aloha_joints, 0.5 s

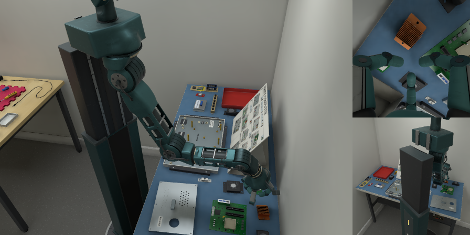R joints -24 20 79 16 -61 154, 516 220 56, 3 1 -100, -69 -72 -3, 32, tips 0 -25 136, 21 12 136, -21 12 136. Torso joints 751. Base. Camera 786 -492 1043, -55 56 -62, 74 67 -5
[-0.416, 0.353, 1.379, 0.279, -1.057, 2.690, 0.22, 0.000, -0.025, 0.136, 0.021, 0.012, 0.136, -0.021, 0.012, 0.136, 0.751, 0.000, 0.000, 0.000]

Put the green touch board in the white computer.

[-0.571, 0.414, 1.195, 0.315, -0.917, 2.631, 0.22, 0.000, -0.025, 0.136, 0.021, 0.012, 0.136, -0.021, 0.012, 0.136, 0.751, 0.000, 0.000, 0.000]
